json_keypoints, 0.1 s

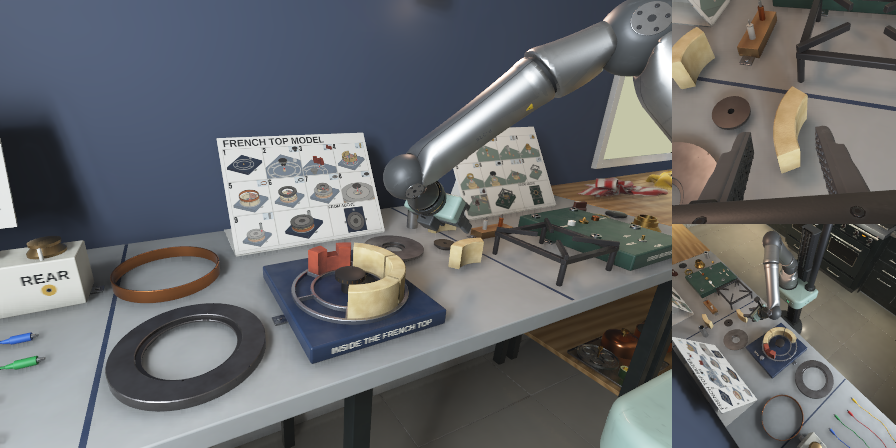R 512 131 973, 24 -78 -58, -95 -30 0, 48. Base. Camera -44 668 1236, 85 -39 -34, -42 -91 1
{"arm": {"points": [482.2, 224.8, 1042.5, 544.0, 141.3, 973.4, 479.2, 120.9, 973.5]}, "base": [0.0, 0.0, 0.000]}

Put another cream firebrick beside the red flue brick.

{"arm": {"points": [487.2, 210.5, 1028.5, 548.9, 127.1, 959.4, 484.2, 106.7, 959.5]}}
